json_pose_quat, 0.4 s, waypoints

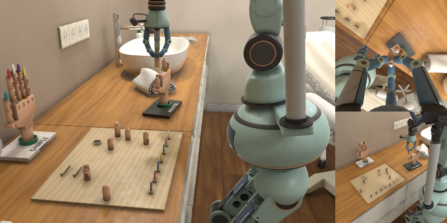R 330 -55 247, 1 2 -100, 15 -99 -1, 12, tips 0 -15 145, 12 7 146, -12 7 145. Base. Camera 150 1108 482, 12 -93 -36, -99 -12 -1
{"arm": {"position": [0.330, -0.055, 0.247], "rotation": [0.008, -0.997, -0.077, -0.007], "gripper": 0.012, "thumb": [0.000, -0.015, 0.145], "index": [0.012, 0.007, 0.146], "middle": [-0.012, 0.007, 0.145]}, "base": [0.000, 0.000, 0.000]}

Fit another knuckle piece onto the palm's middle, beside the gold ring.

{"arm": {"position": [0.324, -0.131, 0.248], "rotation": [0.002, -0.996, 0.089, -0.002], "gripper": 0.016, "thumb": [0.000, 0.009, 0.131], "index": [-0.018, -0.011, 0.122], "middle": [0.016, -0.009, 0.123]}}
